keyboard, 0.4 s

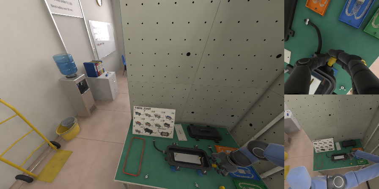R 548 842 285, 1 98 21, 27 20 -94, 2, tips 0 -14 175, 15 -1 173, -15 23 179. Base. Camera 925, 0 57 82, 100 1 0

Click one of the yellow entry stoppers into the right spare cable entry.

> a10 f1 w1 x2
